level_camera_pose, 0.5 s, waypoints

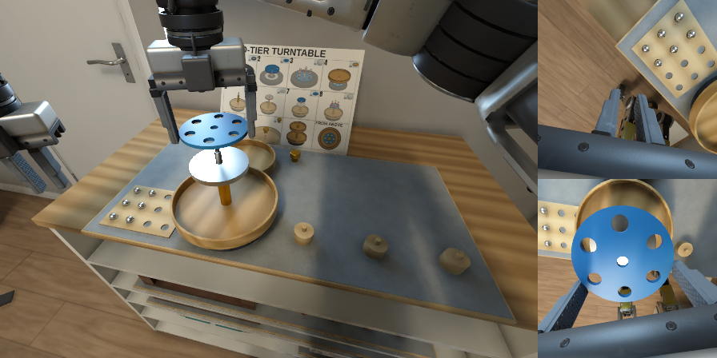R -86 181 318, 1 100 0, 99 -1 15, 106. L -358 252 279, 0 100 -1, 94 0 35, 20. Base. Camera 422, 0 66 75, 100 0 0
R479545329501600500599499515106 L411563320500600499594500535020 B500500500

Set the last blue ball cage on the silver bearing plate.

R478549329500600500598500517093
